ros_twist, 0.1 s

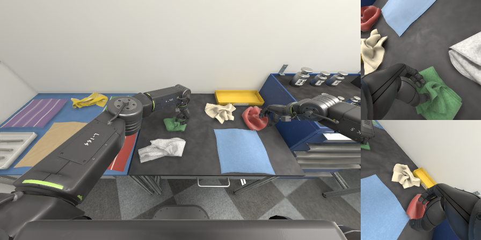R 496 -409 953, 0 0 -100, 98 18 0, 44, tips 13 11 104, 18 67 105, 3 68 105, -11 68 102, -23 70 92. L 581 6 840, 0 54 -84, 0 84 54, 21, tips 13 -23 104, 20 -57 105, 5 -57 105, -9 -34 53, -18 -33 48. Base. Head 0 50. Camera 131 -2 1397, 64 0 -77, 0 -100 0

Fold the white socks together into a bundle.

right_twist: {linear: {x: 0.000, y: 0.000, z: 0.000}, angular: {x: 0.00, y: 0.00, z: 0.00}}
right_gripper: {position: 0.045}
right_thumb: {thumb_x: 0.000, thumb_y: 0.000, thumb_z: 0.000}
right_index: {index_x: 0.000, index_y: 0.000, index_z: 0.000}
right_middle: {middle_x: 0.000, middle_y: 0.000, middle_z: 0.000}
right_ring: {ring_x: 0.000, ring_y: 0.000, ring_z: 0.000}
right_little: {little_x: 0.000, little_y: 0.000, little_z: 0.000}
left_twist: {linear: {x: 0.002, y: -0.020, z: 0.002}, angular: {x: -0.26, y: -0.01, z: 0.00}}
left_gripper: {position: 0.028}
left_thumb: {thumb_x: 0.000, thumb_y: 0.000, thumb_z: 0.000}
left_index: {index_x: 0.000, index_y: 0.000, index_z: 0.000}
left_middle: {middle_x: 0.000, middle_y: 0.000, middle_z: 0.000}
left_ring: {ring_x: 0.000, ring_y: -0.001, ring_z: 0.012}
left_little: {little_x: 0.000, little_y: 0.000, little_z: 0.000}
cmd_vel: {linear: {x: 0.000, y: 0.000}, angular: {z: 0.00}}
head: {pan: 0.00, tilt: 0.00}
